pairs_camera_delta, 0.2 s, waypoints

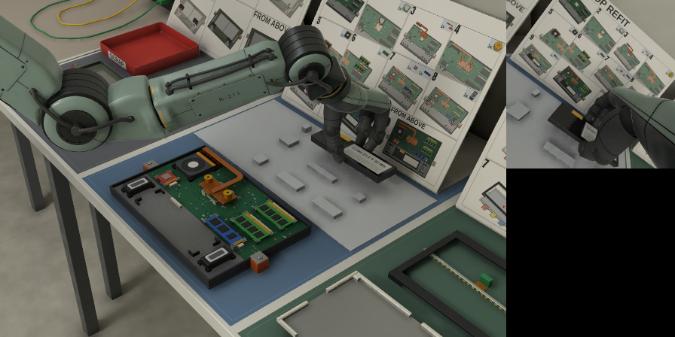R 173 -37 1315, 5 81 58, 79 -39 47, 40, tips 20 27 148, 31 86 150, 8 86 150, -14 51 68. Base. Camera 790, -3 -81 -58

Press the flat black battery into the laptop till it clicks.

position x=-40 y=+3 z=-21 rotation rx=+0.0 ry=-0.2 rz=+0.2 grip=-15 thumb thumb_x=+2 thumb_y=+25 thumb_z=-7 index index_x=-1 index_y=-14 index_z=-3 middle middle_x=-1 middle_y=-13 middle_z=-4 ring ring_x=+0 ring_y=+1 ring_z=-1 | base forward=+0 left=+0 turn_left=+0.0
